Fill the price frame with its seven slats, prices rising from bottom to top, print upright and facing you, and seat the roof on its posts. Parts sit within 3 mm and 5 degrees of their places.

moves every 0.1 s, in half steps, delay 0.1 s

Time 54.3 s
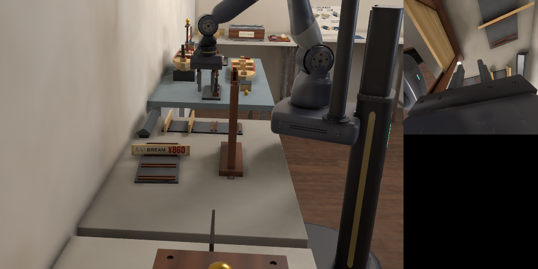C519 R502600663501600500400501506034e566485665

R448542590
R450546587
R450548587
R453548587
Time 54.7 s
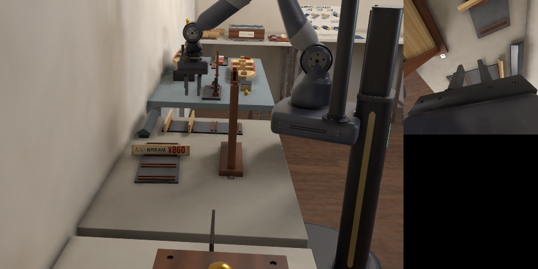C519 R492609680501600500400501506034e553492673

R453548587
R452546588
R453544587
R453546587
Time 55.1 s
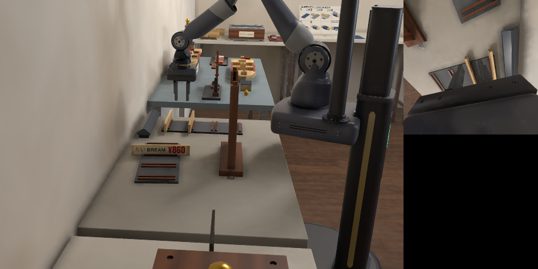C519 R481619699501600500400501506034e541504684

R452544585
R453540581
R458538572
R468532554
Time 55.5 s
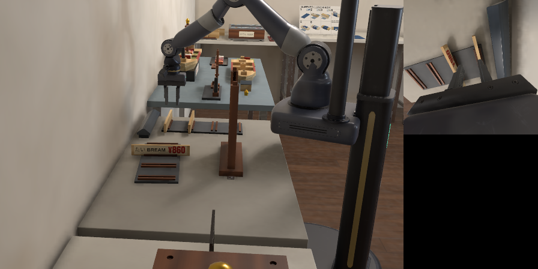C519 R471628717501600500400501506034e532518694

R478524537
R490512518
hold
hold
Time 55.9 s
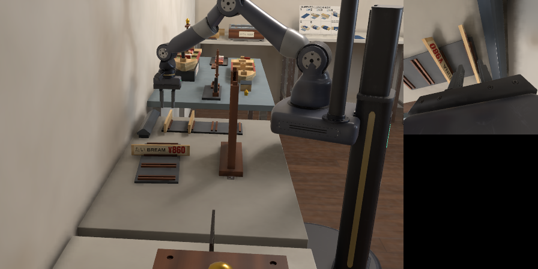C519 R468632722501600500400501507034e530523697

R503498500
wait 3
R503498497
hold
hold
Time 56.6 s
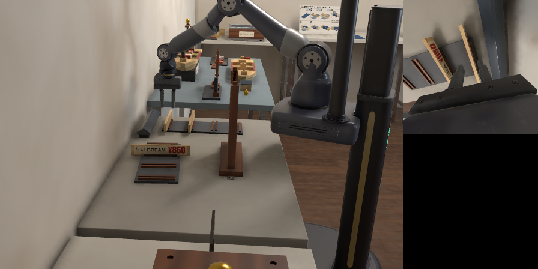C519 R468632721501600500400501507034e530523697

hold
R502524501
R502552501
R503570500
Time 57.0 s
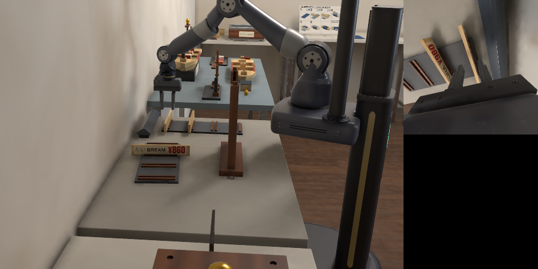C519 R468638722501600500400501506034e528526697

R503568500502500501466
R503550500
R501526498
hold
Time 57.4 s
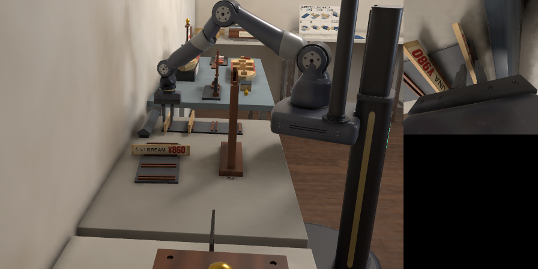C519 R468649721500600501400500506009e525533698

R502500501
hold
hold
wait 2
R504474493
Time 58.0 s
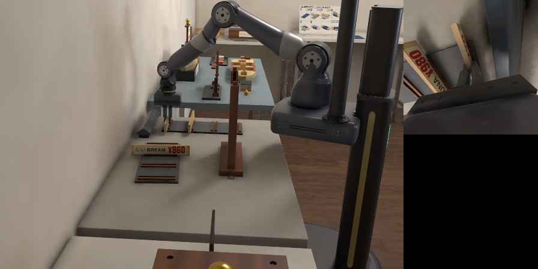C519 R468649722500600501400500506008e525533698

R507448480499502502500
R514432454497518500500
R520432435498538499500
R524434428500550500500
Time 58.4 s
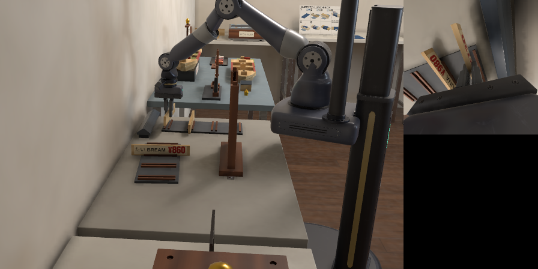C519 R470637713500600500402500521008e529521693

R525436429500558500500
R526438435498560499500
R524440439497562500500
R525444445497562500500
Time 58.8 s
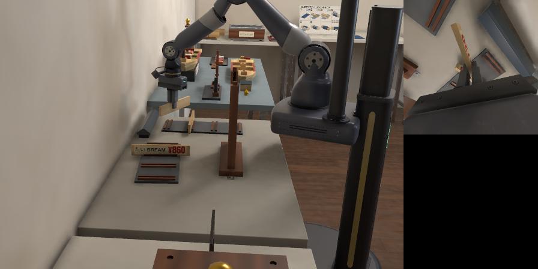C519 R475623698499600500421499562008e537508683

R526446449497560500500
R525446450497560500500
R525446453498562499500
R527448454497562497500
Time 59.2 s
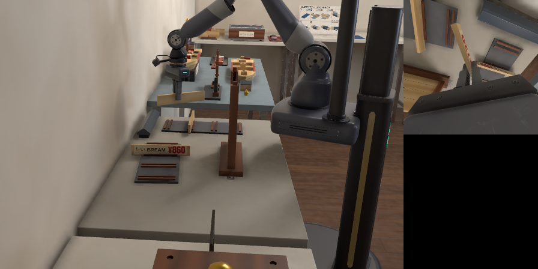C519 R481610685499600499463500593008e545499677

R527448457498562499500
R529450458498560499500
R531452458497560500500
R532450461497562500500
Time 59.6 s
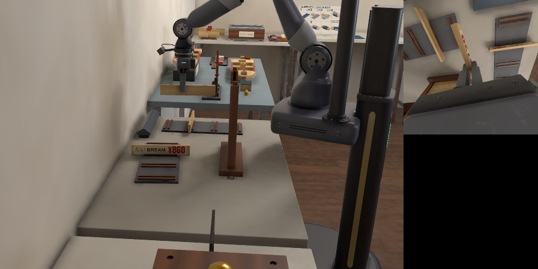C519 R487601677499600499503501600008e554491672

R533450460497562497500
R534452461497562497500
R536452459498562499500
R540452461497560497500
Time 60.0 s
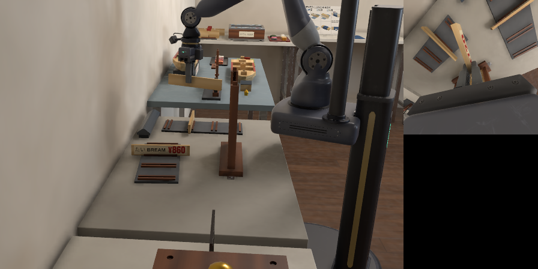C519 R494590668499600498548502588008e565485668

R543450460497560497500
R546452460497562497500
R548454460497562497500
R553454458497562497500
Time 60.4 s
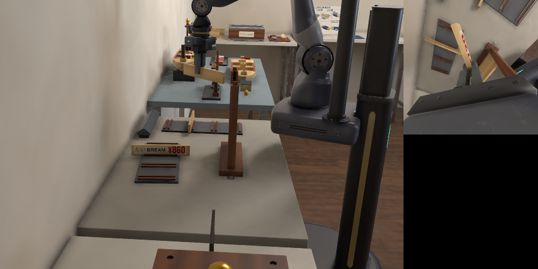C519 R505579658499600497586503552008e577480666

R560456456497562497500
R568460453497560497500
R573462450498560496500
R575470454498552496500
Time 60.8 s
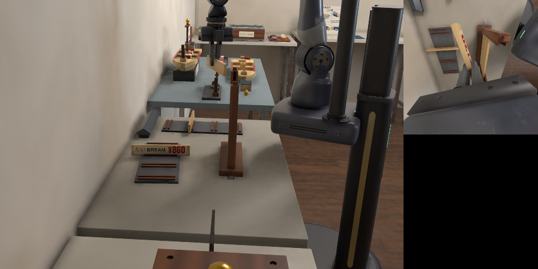C519 R518571648499600496599502514008e593477665

R572480457498542496500
R559492466498524496500
R541498478498510499500
R521500489
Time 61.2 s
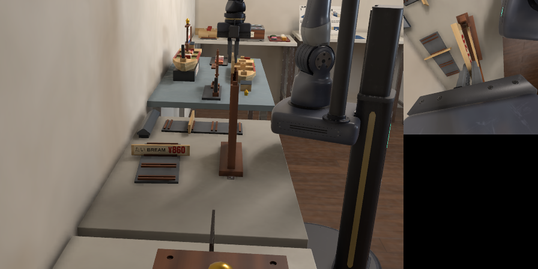C519 R530569641499600496600500493008e604476667

hold
hold
hold
hold
